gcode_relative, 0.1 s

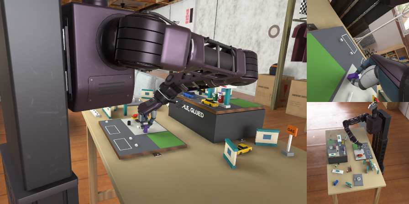R 293 113 888, 5 27 -96, -96 29 3, 3, tips 12 26 104, 13 47 106, 6 37 52, -8 36 47, -18 35 43. Base. Camera -191 -519 1187, 62 75 -25, 78 -63 3

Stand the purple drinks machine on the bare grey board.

G91 G1 X0.0 Y0.0 Z0.0 A0.0 B0.0 C0.0 S0.0
M100 (thumb) -0.4 -2.9 1.5
M100 (index) -0.7 3.5 1.6
